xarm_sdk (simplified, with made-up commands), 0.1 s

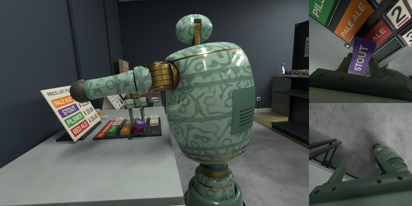R 397 -388 999, 0 0 -100, -99 -11 0, 85. L 327 197 934, -19 3 -98, -18 -98 0, 49. Base. Camera -443 661 1188, 78 -59 -18, -61 -79 -7
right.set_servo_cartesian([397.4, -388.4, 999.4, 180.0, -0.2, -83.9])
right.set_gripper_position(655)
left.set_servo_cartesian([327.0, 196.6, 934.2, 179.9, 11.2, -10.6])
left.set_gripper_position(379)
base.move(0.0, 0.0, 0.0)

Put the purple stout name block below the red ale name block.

right.set_servo_cartesian([397.5, -388.6, 999.2, 179.9, -0.2, -83.9])
left.set_servo_cartesian([320.3, 139.9, 930.5, 179.4, 11.4, -26.9])
left.set_gripper_position(269)
base.move(-0.1, 0.2, 0.0)
